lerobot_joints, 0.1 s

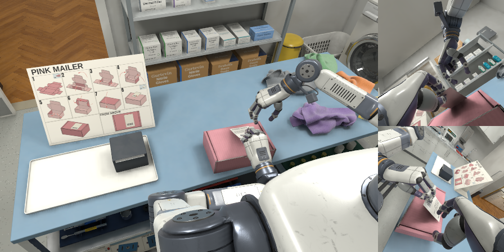R joints 51 39 -51 89 86 -73 -45, 556 -143 152, -1 0 -100, 16 99 0, 40, tips 14 19 123, 25 74 126, 5 74 127, -10 40 65, -22 40 57. L joints 36 7 -94 91 -63 -92 97, 507 -75 132, 88 3 -47, -47 -1 -88, 0, tips 15 -41 124, 24 -53 125, 7 -53 125, -10 -43 56, -22 -42 51. Torso joints 822. Base. Camera -34 267 833, 66 -15 -74, -21 -98 1
{"right_j1.pos": 51.0, "right_j2.pos": 38.8, "right_j3.pos": -50.8, "right_j4.pos": 88.8, "right_j5.pos": 85.9, "right_j6.pos": -73.4, "right_j7.pos": -44.9, "right_grip.pos": 41, "right_thumb_x.pos": 14.2, "right_thumb_y.pos": 19.3, "right_thumb_z.pos": 122.8, "right_index_x.pos": 24.9, "right_index_y.pos": 74.0, "right_index_z.pos": 126.5, "right_middle_x.pos": 5.5, "right_middle_y.pos": 74.2, "right_middle_z.pos": 126.6, "right_ring_x.pos": -10.0, "right_ring_y.pos": 40.3, "right_ring_z.pos": 65.2, "right_little_x.pos": -21.9, "right_little_y.pos": 39.6, "right_little_z.pos": 57.2, "left_j1.pos": 36.0, "left_j2.pos": 7.3, "left_j3.pos": -93.5, "left_j4.pos": 90.9, "left_j5.pos": -63.1, "left_j6.pos": -91.9, "left_j7.pos": 96.8, "left_grip.pos": 0, "left_thumb_x.pos": 15.3, "left_thumb_y.pos": -41.3, "left_thumb_z.pos": 123.6, "left_index_x.pos": 23.6, "left_index_y.pos": -53.0, "left_index_z.pos": 124.7, "left_middle_x.pos": 6.9, "left_middle_y.pos": -53.1, "left_middle_z.pos": 125.2, "left_ring_x.pos": -10.0, "left_ring_y.pos": -43.1, "left_ring_z.pos": 55.6, "left_little_x.pos": -21.8, "left_little_y.pos": -41.7, "left_little_z.pos": 50.9, "t1.pos": 822.3, "forward.pos": 0.0, "left.pos": 0.0, "turn_left.pos": 0.0}

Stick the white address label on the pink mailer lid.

{"right_j1.pos": 51.7, "right_j2.pos": 33.8, "right_j3.pos": -52.7, "right_j4.pos": 86.3, "right_j5.pos": 83.2, "right_j6.pos": -72.4, "right_j7.pos": -44.0, "right_grip.pos": 40, "right_thumb_x.pos": 14.3, "right_thumb_y.pos": 19.6, "right_thumb_z.pos": 122.9, "right_index_x.pos": 24.9, "right_index_y.pos": 73.2, "right_index_z.pos": 126.2, "right_middle_x.pos": 5.5, "right_middle_y.pos": 73.2, "right_middle_z.pos": 125.7, "right_ring_x.pos": -10.3, "right_ring_y.pos": 40.3, "right_ring_z.pos": 65.0, "right_little_x.pos": -21.7, "right_little_y.pos": 39.7, "right_little_z.pos": 58.5, "left_j1.pos": 35.0, "left_j2.pos": 7.0, "left_j3.pos": -94.1, "left_j4.pos": 89.8, "left_j5.pos": -63.9, "left_j6.pos": -92.1, "left_j7.pos": 97.8, "left_grip.pos": 1, "left_thumb_x.pos": 16.1, "left_thumb_y.pos": -47.1, "left_thumb_z.pos": 121.7, "left_index_x.pos": 22.7, "left_index_y.pos": -49.0, "left_index_z.pos": 123.1, "left_middle_x.pos": 6.3, "left_middle_y.pos": -49.1, "left_middle_z.pos": 123.2, "left_ring_x.pos": -10.2, "left_ring_y.pos": -43.4, "left_ring_z.pos": 55.4, "left_little_x.pos": -21.4, "left_little_y.pos": -41.7, "left_little_z.pos": 50.9, "t1.pos": 822.2, "forward.pos": 0.1, "left.pos": 0.0, "turn_left.pos": 0.0}
